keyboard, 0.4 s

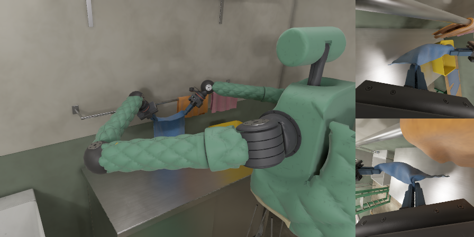R 65 623 1527, -63 75 -19, 39 52 76, 4. L -114 623 1411, 42 76 50, 86 -51 4, 3. Base. Camera 948, 1 40 92, 100 -3 0

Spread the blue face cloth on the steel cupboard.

R> a1 x4 L> x3
